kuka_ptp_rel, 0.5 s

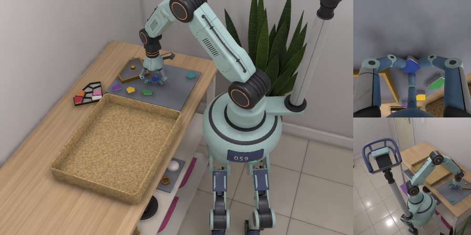R joints 131 44 105 13 40 -130, -363 -374 17, 1 0 -100, 98 -20 1, 30, tips 0 -23 132, 20 10 132, -20 11 132. Torso joints 183. Base. Camera 1107 -228 1241, -71 -3 -71, 0 100 -4

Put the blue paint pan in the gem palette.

PTP_REL {A1 -3.14, A2 -8.10, A3 4.49, A4 4.92, A5 -9.34, A6 11.86}
GRIP(14.9)
SET_index({index_x -0.7, index_y 1.0, index_z 0.5})
